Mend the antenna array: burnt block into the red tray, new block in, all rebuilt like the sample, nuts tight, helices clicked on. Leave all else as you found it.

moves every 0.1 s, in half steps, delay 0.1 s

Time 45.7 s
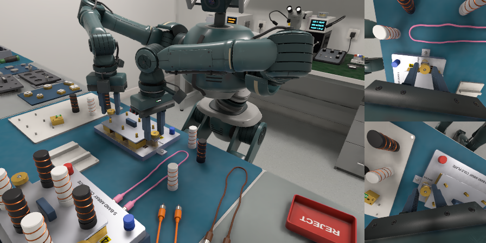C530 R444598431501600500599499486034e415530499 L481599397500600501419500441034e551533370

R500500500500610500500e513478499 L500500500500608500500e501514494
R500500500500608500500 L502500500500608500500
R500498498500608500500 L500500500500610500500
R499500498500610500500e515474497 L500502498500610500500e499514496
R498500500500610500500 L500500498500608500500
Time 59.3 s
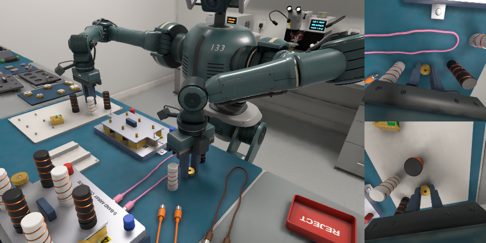C530 R416606464501600501423500564023e412552538 L505610371500600501577500564023e578533367

hold
hold
R500508500500500500515 L500504500500500500515
hold
hold
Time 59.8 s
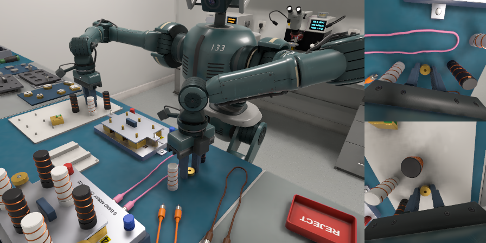C530 R416608464501600501424500565031e412553538 L505610371499600500577500564032e578533367

R500502498
R503490497 L500492502500512500512
R505468495 L500478502500530500500
R514444485500500500516 L501460504500552500500
R528426470 L502444511500574500500
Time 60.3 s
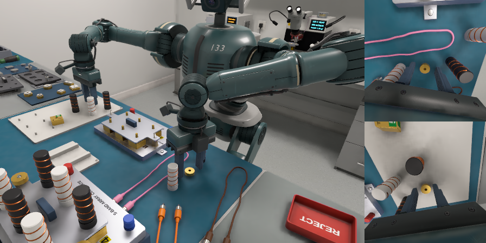C530 R416603464501600501424500565038e412552538 L505607371500600501586500550050e579533367

R544430453e493458445 L503438521500588500500
R557448440 L505440532500592500500
R566468429 L506450543500592500500
R571482426 L506460551500592500500e503486507
R573492427 L506472551500580500500
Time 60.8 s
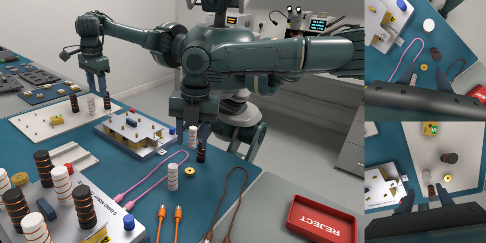C530 R430589448500600501424499565054e410543521 L507591380500600501595501469050e581530368

R571496426498500500500e513472409 L507484541500560500500
R573498425 L504492526500536500500
R573496427 L502498511500514500500
R571498426 L500500502
R571500426
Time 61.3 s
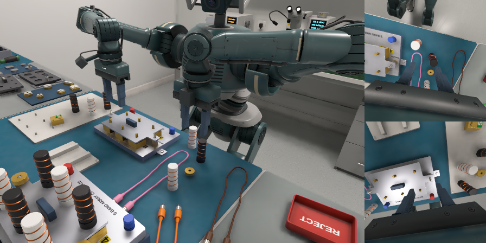C530 R450588428500600501424500565054e414536495 L508588388500600500576500435050e581529369

R563516435e535496422
R546538451e526506442
R527550472e515516464
R511548490
R502534499
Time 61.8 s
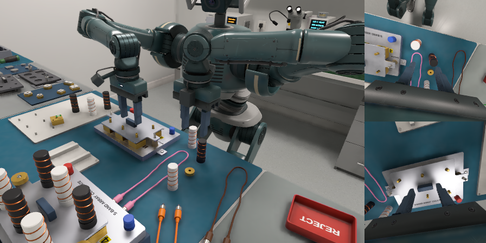C530 R463596414501600501424500565054e421537476 L508588387500600501576500435050e581529369

hold
hold
hold
R498498501
R496498501500500500460
R498500500500500500460
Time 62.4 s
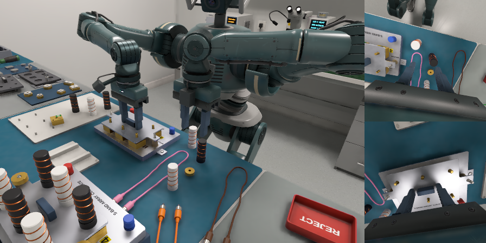C530 R463599414501600501424500565054e421539476 L508588387500600501576500435050e581529369

R500500500500500500460
R500500500500500500460
hold
hold
R500498500
R500490500
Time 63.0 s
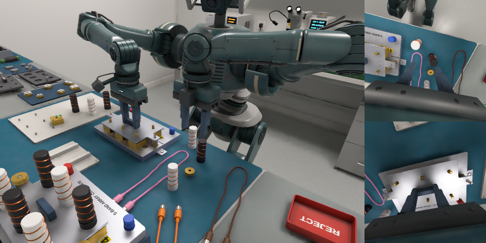C530 R463599414501600501424500565039e421539476 L508588387500600501576500435050e581529369

R500478500
R500466500
R497456497 L498500501
R483454486 L485502513
R466462471 L467506525
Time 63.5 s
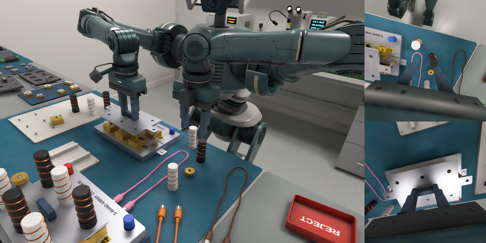C530 R462591414501600501424500565039e421536476 L507588388500600501576500435050e581529369

R443486454 L446508539
R426506441 L433510550
R417516435500500502500e513516472 L425512556e408480515
R419516436e518514465 L425510558
R419516436 L427510559
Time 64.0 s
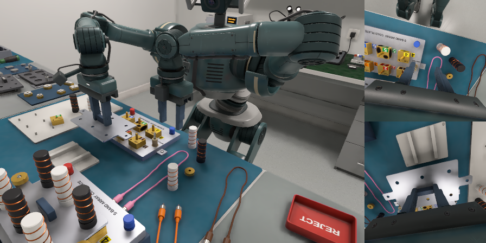C530 R444589399501600501424500565039e424538472 L490591401500600500576500435050e562525371

R421520436 L425512556
R434536447 L425514556
R453552462 L427518555
R476554480 L442536544
R494548492 L460552530
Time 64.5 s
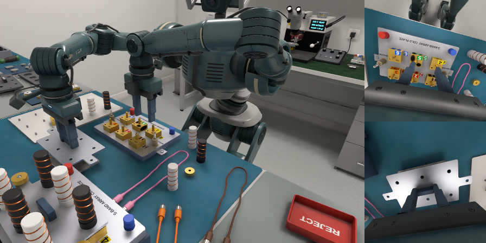C530 R427599385501600501424500565039e431546460 L470595417500600501576500435050e537524380

R500528498 L482550514
L495540503
L500522500
L500506498
hold
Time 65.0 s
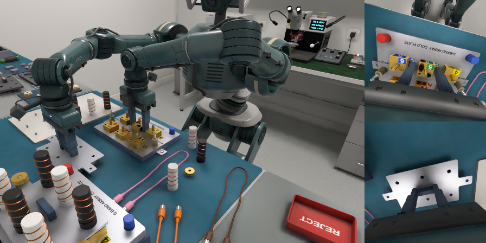C530 R426604385500600500424500565039e431549459 L467606420500600501576500435050e529530382

hold
L500500500
L502500500
hold
hold
hold
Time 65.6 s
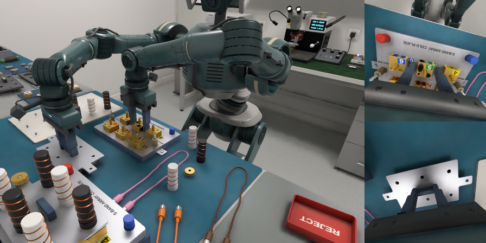C530 R426604385500600500424500565039e431549459 L467606420500600501576501435050e530530382

R500506500500500500515 L500500500500500500460
L500500500500500500460
L500500500500500500460
L500500500500500500463
hold
hold
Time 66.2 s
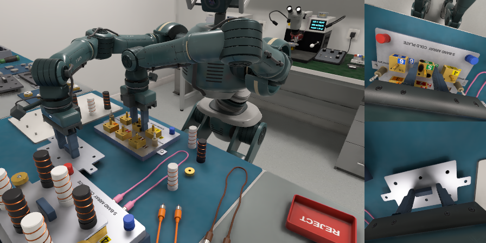C530 R426604385501600500424500565054e431549459 L467606420500600501576501435035e530530382

R502500500 L500498500
R502484500 L500488500
R500462502500500500496 L500472500
R490448516500504500500 L500448500
R477452536500508500500 L503430497
R461476559500510500500 L518428486500498500500
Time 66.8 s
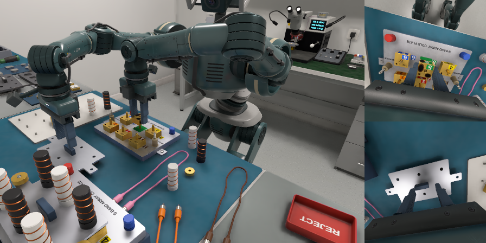C530 R425596387500600500425500566050e430546461 L467597420499600501576501435035e531527382

R449500576500512500500 L537440472500496500500
R445514584502512500500 L558466456500494500500e568480475
R445516584502512500500 L572492441500492498500e584492466
R447516584500512500500e460500583 L579504435500492498500
R445514586500512500500e466500582 L581508435500492500500
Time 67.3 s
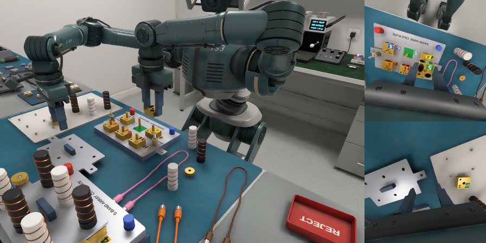C530 R411597409500600500433500574050e417544481 L481587408499600501579501439035e547521377

R445514584500512498500e473506580 L581508435500492500500
R450516581502510499500 L579508435500494498500
R460512565502508500500 L579508435500494498500
R471508545500506500500 L579508435498492500500
R484504523500504500500 L579508435498492500500
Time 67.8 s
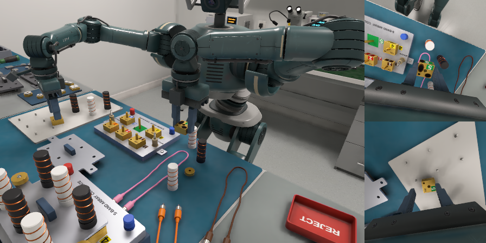C530 R398600430500600500440500580050e410546502 L503589389499600501583501445035e574527369

L579508435500494498500e589528505
L579508435500494498500
L579506436500492500500
L579506436500492500500
L579508435498492500500
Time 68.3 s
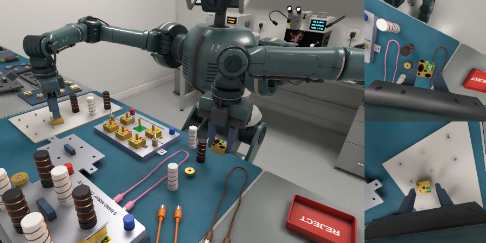C530 R397601431500600500441500581050e409546505 L525591371499600501587501451035e599537370

L579508435499492498500
L579506435500492498500
L577506434500494500500
L577508434498494500500
L579508435498492500500
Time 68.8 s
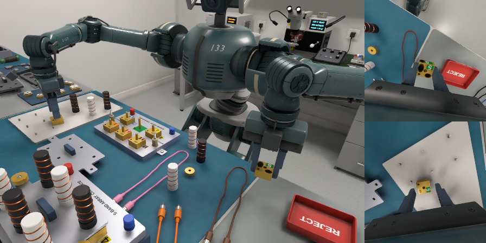C530 R397601431500600500441500581050e409546505 L547593352499600501590501457035e617549377

L579506435500492500500
L577508436500492500500
L572510439500494498500
L554516455499496498500
L531522474498496500500
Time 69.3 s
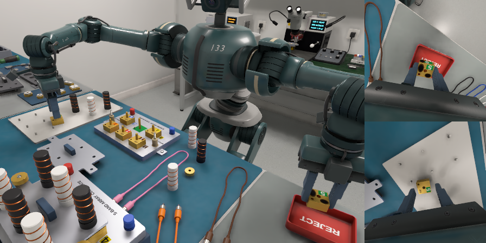C530 R397601431500600500441500581050e409546505 L568596334500600501593501463035e624556382

L511516488
L503506497
L500500500
hold
R500502500 L498502501
R503514497500504500500 L499520504
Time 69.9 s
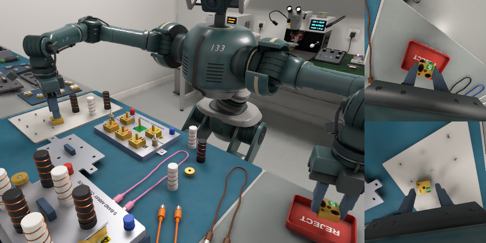C530 R397601431500600500441500581050e409546505 L571599332500600500593500464035e626557383

R503526495500508500500 L501538504
R503530497500508500500 L501542502
R500528498500506500500 L500536502
R500516500 L500522502
hold
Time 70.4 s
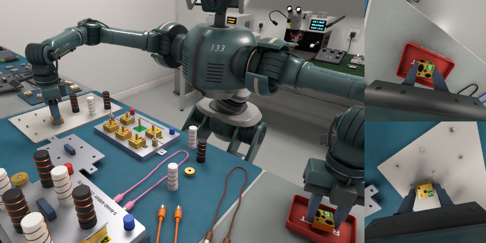C530 R397607431500600500446500584050e409548504 L571608333500600500593500464035e627559384

R500500500
R500500500500500500460
R500500500500500500460
R500500500500500500460
R500500500500500500462
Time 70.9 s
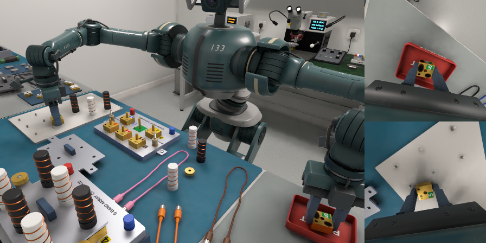C530 R397607431500600500446500584038e409549504 L571608333500600500593500464035e627559384

hold
hold
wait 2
L500504500500500500515
hold
hold
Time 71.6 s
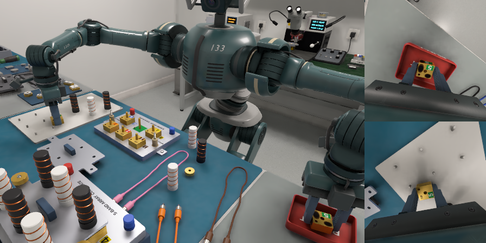C530 R397607431500600500446500584035e409549504 L571609333500600501593500464045e627559384

hold
R500488498500504500500 L498486501500496500500
R504466499500512500500 L495466503500490500500
R523446497500524500500 L476456513500482500488
R553436492500538500500 L446464530500472500500
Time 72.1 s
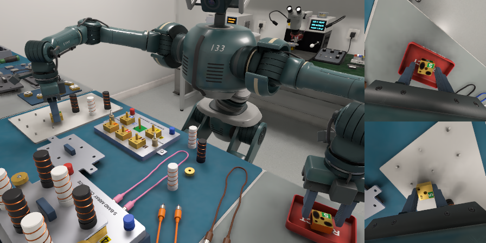C530 R398602430500600500452500588035e409547504 L570604334500600500595500470050e626559384

R579448488500546500500 L422478541500464500500
R594470485500548500500 L412496549500462500500
R602486485500548500500e509478480 L410504551500460500500
R604492486500548498500e512474474 L408506552502458500500
R604494486500550498500 L408506550502460500500e444468466
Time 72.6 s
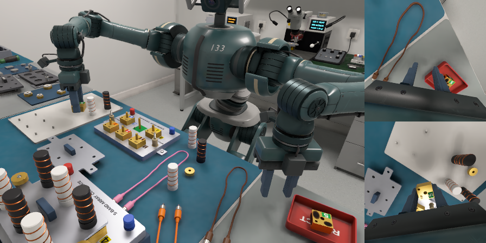C530 R422593427500600501493499600035e411540501 L548601346500600500600500504038e618553377

R607494484498550500500 L408508550500460500500e436466466
R606494486498550500500 L408506552500458500500e431464469
R604492486500550498500 L408506552500458502500
R604494486500548498500 L408506550500460502500
R605494484498548500500 L408506550502460500500
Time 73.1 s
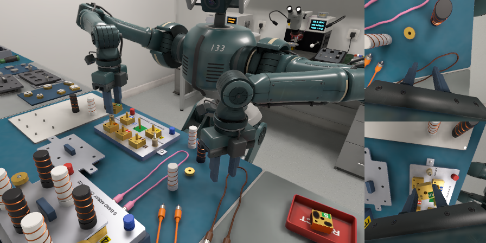C530 R451591423500600501540499592035e416533490 L522603361500600500591500542038e599544368

R585500487498542500500 L420504545502464500500
R555514493500530498500 L440504535500472502500
R530518497500518498500 L462502520500484502500
R511510498500508500500 L484500507
L498500501500498500500
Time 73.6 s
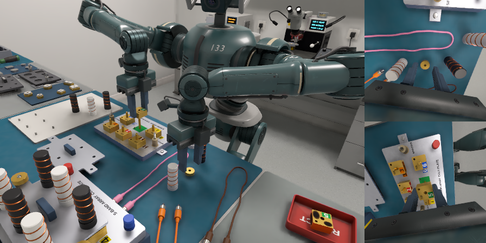C530 R468593421500600501564499577035e423529479 L505604371500600501578500563038e581540365

hold
hold
R498504500 L500514498
R498508500 L502526499
R498512500 L502528499
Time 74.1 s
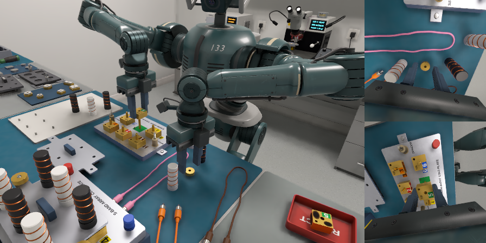C530 R468594421500600501564499576035e423530479 L505606371500600501577500563038e580540365

R500512500 L500522500500500500462e496502499
R500510500 L500512500
R500510500
R500508500 L500500500
R500504500
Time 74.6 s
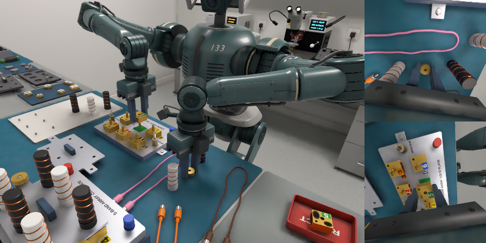C530 R468597420500600501564499576035e422531478 L505610371500600501577499563023e580541364

hold
hold
R500516502e500500500
R500532502
R500536500
R500532500500502500515
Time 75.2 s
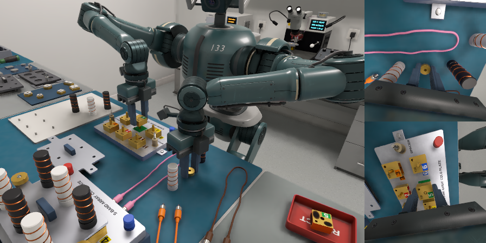C530 R468601421500600501564499576035e422532478 L505610371500600500577500563023e580541364

R500518500
hold
hold
R500498500500500500504
R500484500
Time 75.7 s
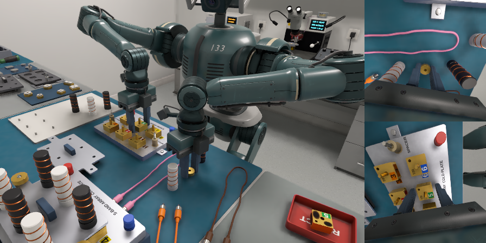C530 R468605421500600501565499576050e422534477 L505610371500600500577500563023e580541364

R499468498500494500500
R487450487500472500500
R469442474500446500500
R449460457500432500500
R432486441500426500500
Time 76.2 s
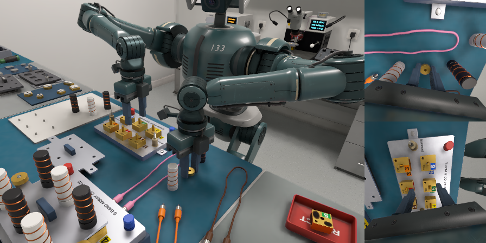C530 R464595418500600500547500588054e422532478 L505610371500600500577500563023e580541364

R423502434500422500500
R423508434500422500500e509524471
R425510435500422502500
R425510435500422502500
R423510434500422502500
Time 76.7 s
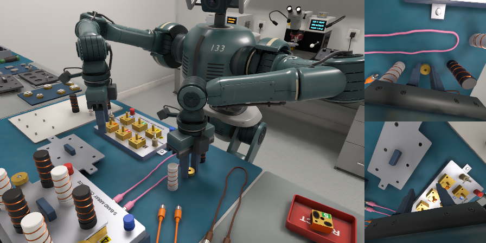C530 R444594400501600501477499597054e423539472 L505610371500600500577500563023e580541364

R426510437500426502500
R442508449500442502500
R461504464500458502500
R480502481498476501500
hold
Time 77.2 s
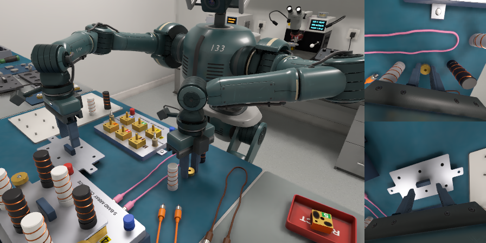C530 R427596385501600501426500567054e431546459 L505610371500600500577500563023e580541364

hold
R500500498
hold
hold
R502514499
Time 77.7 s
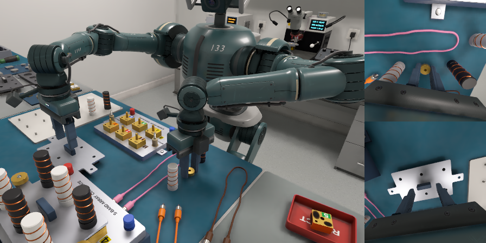C530 R426596385500600500424500565054e432546459 L505610371500600501577500563023e580541364

R505530495
R505534497
R502528499
R498516500
R500506500
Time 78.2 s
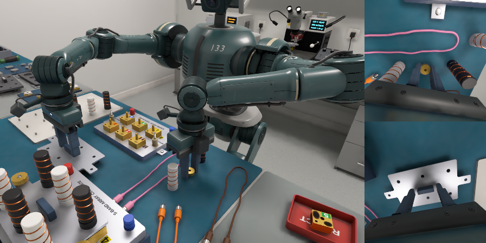C530 R427603384500600500424500565054e431549459 L505610371500600500577500563023e580541364

hold
R500500500500500500460
R500500500500500500460
R500500500500500500460
R500500500500500500460
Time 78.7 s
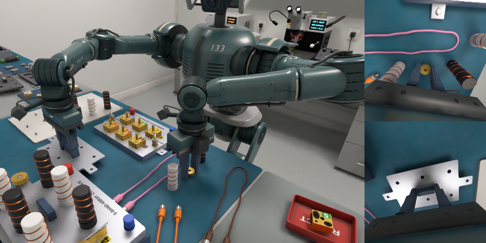C530 R427604384500600500424500565040e431550459 L505610371500600500577500563023e580541364

R500500500500500500490
R500500500500500500490
R500500500500500500490
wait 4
R503480503
R510460509
R531450526
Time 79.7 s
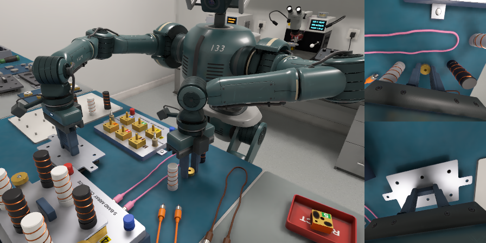C530 R427601384500600500424500565039e431549459 L505610371500600501577499563023e580541364

R550452543
R563468554
R572484560
R576494561e476482540
R576496561e484480531
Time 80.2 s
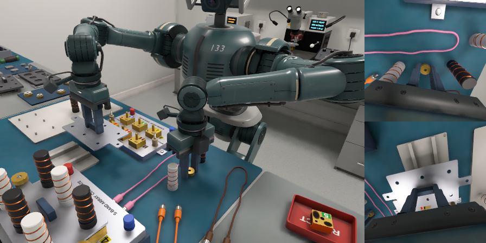C530 R443593398499600500424500565039e424542469 L505610371500600501577499563023e580541364

R574496563e488482526
R570496560e491486520
R557496546500500498500e495490513
R540498532e498494508
R521498517
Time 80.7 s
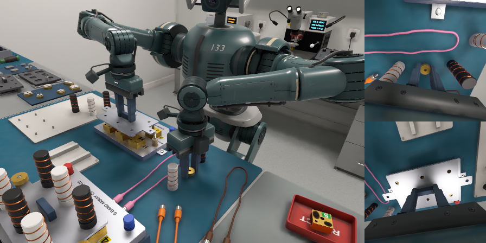C530 R461592413500600500424500565039e421537476 L505610371500600501577500563023e580541364

hold
hold
hold
R500502498
R500506498
R500510500
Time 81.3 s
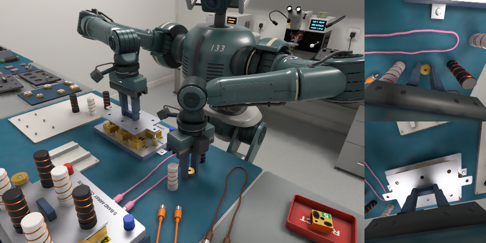C530 R463592414500600500424500565039e421537476 L505610371500600500577500563023e580541364

R500510500
R500510500
R500510500
R500512502
R500510502
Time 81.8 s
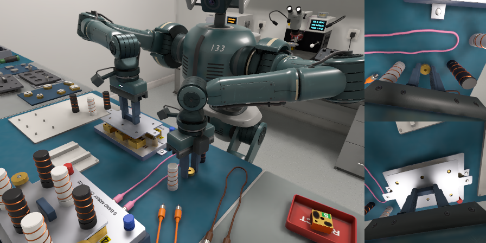C530 R463595414500600500424500565039e421539476 L505610371500600501577500563023e580541364

R500506500
hold
hold
hold
R500506500
R500514500500500500515
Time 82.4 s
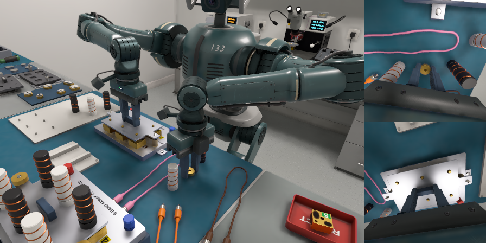C530 R463597414500600500424500565039e421539476 L505610371500600501577500563023e580541364

R500512500
hold
hold
R500496502
R497476503
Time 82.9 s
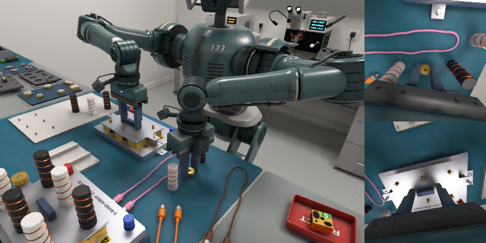C530 R463599414500600500424500565054e420540475 L505610371500600500577500563023e580541364

R492456508500500500484
R473450527
R451456550
R435476567e466494582
R429494574e466502593
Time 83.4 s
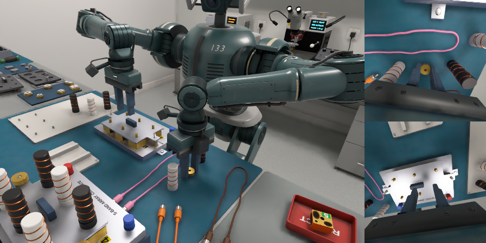C530 R457589420500600500424500565038e417537484 L505610371500600501577500563023e580541364

R426504577
R424506577
R426506577
R426506577502500500500
R426508577
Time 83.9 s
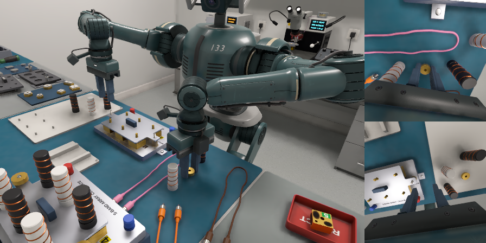C530 R437589441500600500424500565038e410541511 L505610371500600501577500563023e580541364

R426510577e505522592
R432526572
R440542562
R462550540
R483546519
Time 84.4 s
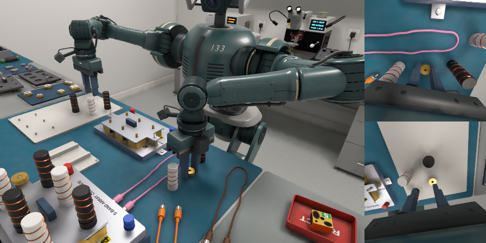C530 R418595462500600500424500565038e411550535 L505610371500600501577500563023e580541364

R495526505
hold
R500500500
hold
R500502500
R500512500
R500524500
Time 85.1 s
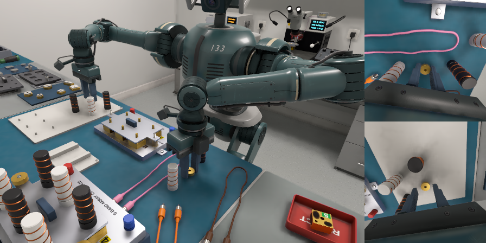C530 R416602464500600500424500565038e412552538 L505610371500600500577500563023e580541364

R500528502
R500524502
R500512500
R500504500
hold
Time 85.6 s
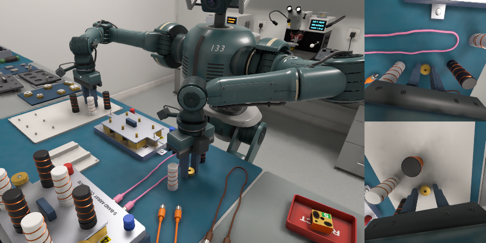C530 R416607464500600500424500565038e412554539 L505610371500600500577500563023e580541364

R500500500500500500462
hold
hold
hold
hold
